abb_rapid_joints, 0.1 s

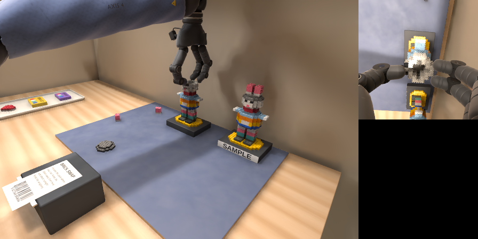R joints 36 -3 8 70 -27 -107 21, 936 -215 174, 0 0 -100, 100 1 0, 43, tips 0 -33 160, 15 33 161, -15 33 161. Torso joints 926. Base. Camera 417 -638 356, 67 60 -43, 68 -74 2
MoveAbsJ [35.9,-3.4,7.6,70.1,-26.9,-106.8,21.0], vmax, fine, tool0;
g_MoveTo 43.3;
Set_thumb [0.0,-32.9,159.5];
Set_index [15.2,32.9,160.5];
Set_middle [-15.2,32.8,160.8];
Set_torso [926.2];
Set_base [0.0,0.0,0.0];

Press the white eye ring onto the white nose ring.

MoveAbsJ [35.8,-3.3,7.4,69.8,-26.7,-106.3,21.2], vmax, fine, tool0;
g_MoveTo 28.5;
Set_thumb [0.0,-24.2,156.2];
Set_index [15.2,27.3,158.5];
Set_middle [-15.2,26.2,158.7];
